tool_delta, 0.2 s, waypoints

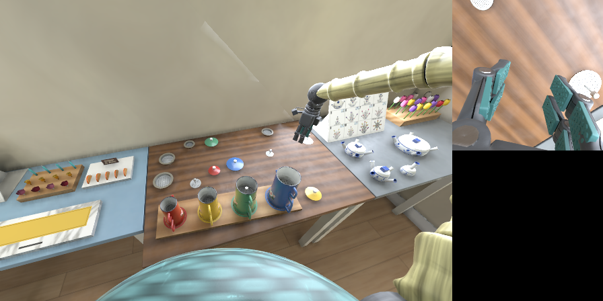R 390 571 672, -1 100 -1, 68 1 73, 56. Base. Camera 1490, 0 71 70, 100 0 0

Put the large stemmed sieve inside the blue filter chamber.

R500552514499500499500 B500500500
